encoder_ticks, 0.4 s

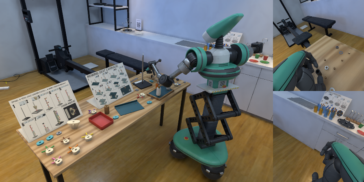R joints 116 78 -118 116 -134 63 -71, 547 -363 169, 27 22 -94, 64 -77 1, 34, tips 16 13 110, 15 80 110, 6 44 74, -10 40 66, -21 39 60. L joints 31 35 -9 83 45 -61 19, 615 318 50, 5 -34 -94, -99 -17 1, 15, tips 18 -26 107, 17 -68 108, 6 -44 74, -10 -41 66, -21 -39 60. Torso joints 212. Base. Camera -1176 1095 940, 83 -27 -49, -31 -95 1
3364,2939,705,3363,523,2762,1237,34,16,13,110,15,80,110,6,44,74,-10,40,66,-21,39,60,2397,2442,1946,2998,2556,1359,2260,15,18,-26,107,17,-68,108,6,-44,74,-10,-41,66,-21,-39,60,212,0,0,2048

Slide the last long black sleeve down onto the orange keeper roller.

3364,2940,705,3365,523,2762,1237,34,16,13,110,15,80,110,6,44,75,-10,40,65,-21,39,59,2419,2424,1934,2928,2560,1396,2221,14,18,-26,107,18,-68,108,6,-43,74,-10,-41,65,-21,-39,60,212,0,0,2048
